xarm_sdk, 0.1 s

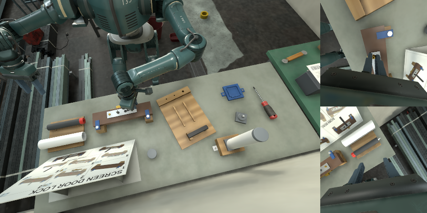R 436 -363 213, 37 -7 -93, -18 -98 0, 56. L 487 50 112, -1 1 -100, 97 -25 -1, 10. Base. Camera 765 180 740, -39 -1 -92, 5 100 -3
right.set_servo_cartesian([436.2, -363.3, 213.2, -179.9, -22.1, -10.2])
right.set_gripper_position(431)
left.set_servo_cartesian([487.4, 49.8, 112.4, -179.3, -0.2, 75.8])
left.set_gripper_position(74)
base.move(0.0, 0.0, 0.0)

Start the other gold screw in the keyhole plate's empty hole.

right.set_servo_cartesian([436.1, -363.0, 213.3, -179.9, -22.1, -10.2])
left.set_servo_cartesian([493.9, 36.5, 106.4, -179.8, 0.1, 78.3])
left.set_gripper_position(0)
